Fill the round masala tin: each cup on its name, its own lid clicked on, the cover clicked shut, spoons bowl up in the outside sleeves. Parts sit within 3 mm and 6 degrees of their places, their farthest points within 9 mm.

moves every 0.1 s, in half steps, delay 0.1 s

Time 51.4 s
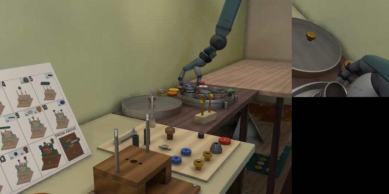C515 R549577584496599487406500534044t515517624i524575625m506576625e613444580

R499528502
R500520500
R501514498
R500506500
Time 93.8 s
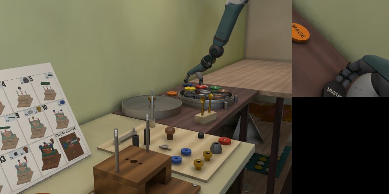C515 R563592646500600500416500554049t515514624i524578625m506578625e621460613

Rt500508500i500497500m500498500
Rt501518498i499493499m500494499
R500498500t502526495i499489498m500491497
R499486497t502524495
R497468492t502525495i499487498m500487497
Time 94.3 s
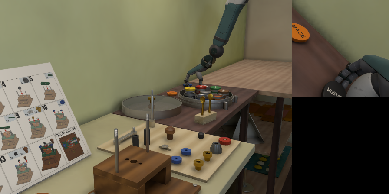C515 R563592646500600500416500554046t515516624i524577625m506577625e621460613

R494450475500496500500
R489438454500492500500
R483442429500486500500
R477452411500482500500
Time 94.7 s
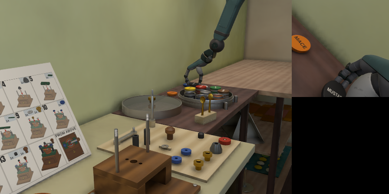C515 R562583641500600500414500552045t515517624i524577625m506577625e622451609

R474464398500480500500
R472474393498480499500
R472482388498478499500
R470488388498478499500
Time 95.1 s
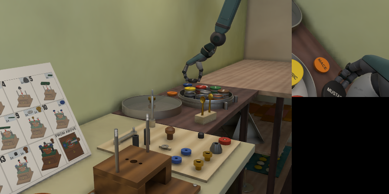C515 R558575622500600500408500540045t515517625i524577625m506577625e620442598

R470492388500478500500
R472498388500478500500
R474504394500478500500
R476512404500482500500
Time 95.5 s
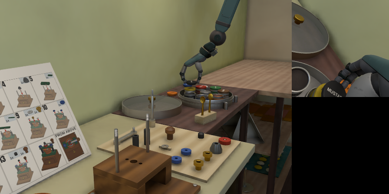C515 R552573599500600500403500525045t515517625i524577625m506577625e616440586

R482522431498488499500
R491526460498494499500
R496518480
R499506493499498502500
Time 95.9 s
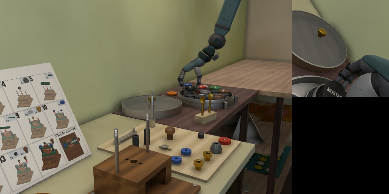C515 R549577585501600500401501515045t515517625i524577625m506577625e613443579

hold
hold
R499508502500500500500t502529492i498485497m500486495
R498516504t503540486i497479495m500480493
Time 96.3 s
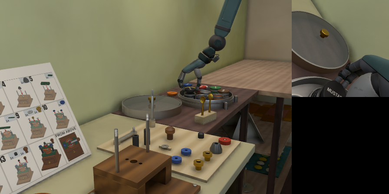C515 R549577584500600500401500515045t515517625i524577625m506577625e613444578

R499518502t504541486i497478495
R499514502t504542485i497477495m499479493
R500516500
R500518500
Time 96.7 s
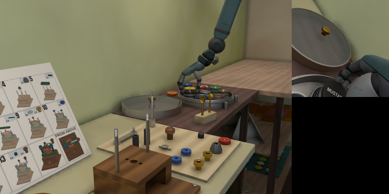C515 R549581584500600500401500515044t516517624i524577625m506577625e612447579

R502522501
R502524501
hold
R502520501
